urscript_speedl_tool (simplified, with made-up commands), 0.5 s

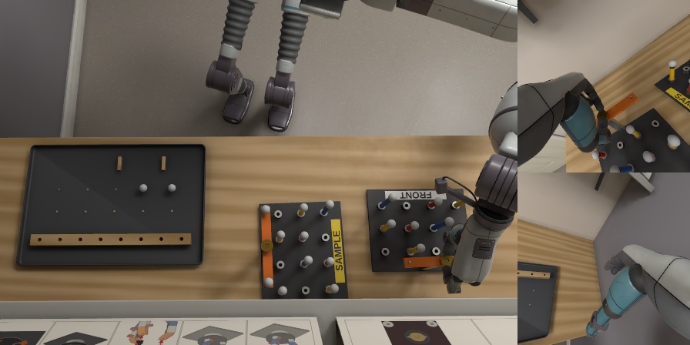R -645 837 319, 0 100 0, -47 0 -88, 119, tips 21 -14 152, 30 130 154, 6 130 155. L 395 1001 87, 1 100 2, 6 -2 100, 7, tips 24 -38 132, 26 -78 135, 9 -55 80. Camera 1154, 0 96 27, 100 0 0

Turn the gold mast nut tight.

right: speedl(in_tool([0.000, 0.000, 0.000, 0.00, 0.00, 0.00]), a=5)
right: rq_move(0)
right: set_thumb([0.000, 0.000, 0.000])
right: set_index([0.000, 0.000, 0.000])
right: set_middle([0.000, 0.000, 0.000])
left: speedl(in_tool([0.003, -0.004, -0.003, 0.02, -0.01, 1.40]), a=5)
left: rq_move(236)
left: set_thumb([-0.002, 0.015, 0.004])
left: set_index([-0.002, -0.020, 0.007])
left: set_middle([0.000, 0.002, 0.001])
